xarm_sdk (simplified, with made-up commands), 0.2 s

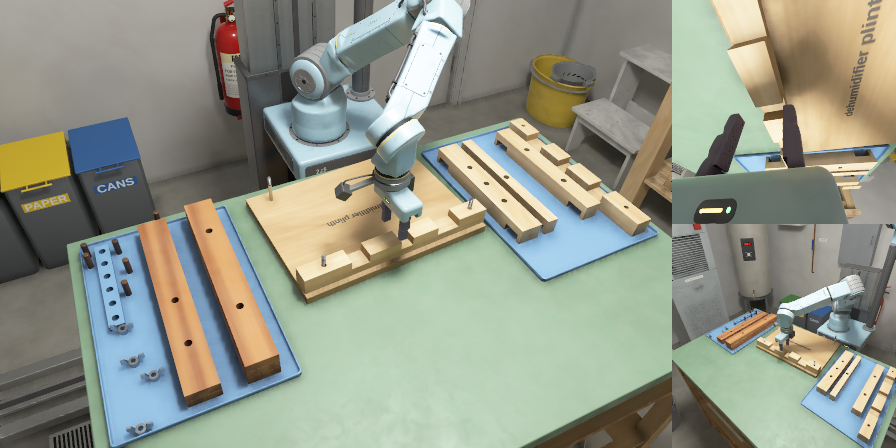R 572 -71 97, 1 0 -100, -100 -6 -1, 48. Base. Camera 1235 -483 821, -66 30 -69, 41 91 0
arm.set_servo_cartesian([572.4, -71.0, 97.2, -179.5, 0.2, -86.3])
arm.set_gripper_position(561)
base.move(0.0, 0.0, 0.0)

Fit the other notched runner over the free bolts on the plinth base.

arm.set_servo_cartesian([572.5, -71.0, 135.2, -180.3, 0.1, -86.4])
